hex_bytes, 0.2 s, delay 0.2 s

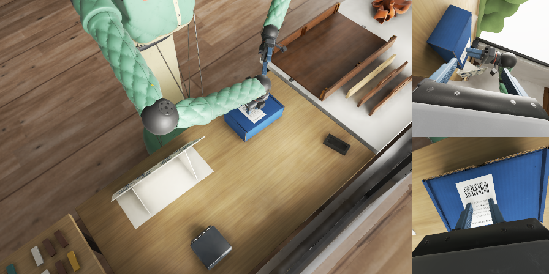R 153 1241 858, -9 99 11, 80 0 60, 36. L 231 1171 1060, -16 11 -98, 7 -99 -12, 100. Base. Camera 1333, -5 87 50, 100 5 0

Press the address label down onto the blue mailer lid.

89580184E800800800AC47FC8077FE800800800174800800800
